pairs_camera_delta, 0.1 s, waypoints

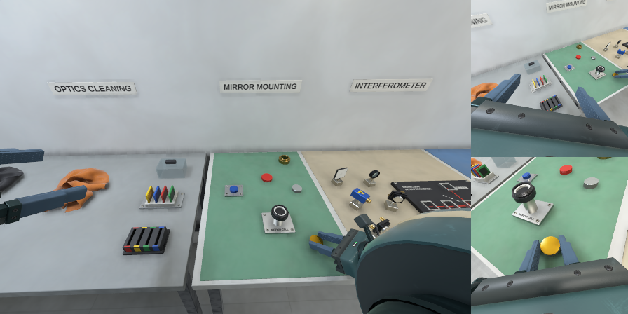R 242 244 533, -52 11 85, 77 -37 52, 37. L -293 27 294, 34 -8 94, 84 48 -26, 110. Base. Camera 528, 0 -81 -58

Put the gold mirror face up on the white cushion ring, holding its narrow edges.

R: position x=+0 y=-40 z=-29 rotation rx=+0.4 ry=-0.6 rz=-0.4 grip=-6 | base forward=+0 left=+0 turn_left=+0.0
